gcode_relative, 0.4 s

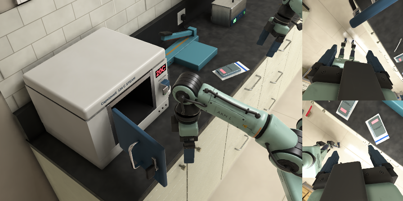R 46 -569 1122, 36 8 -93, 13 -99 -4, 94. L 429 -18 1157, 0 0 -100, 0 -100 0, 94. Camera 477 570 1871, 6 -74 -67, -100 -1 -8

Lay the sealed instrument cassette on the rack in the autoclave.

T1 G91 G1 X22.4 Y-68.2 Z-58.0 A1.2 B-11.8 C3.4 S94.0
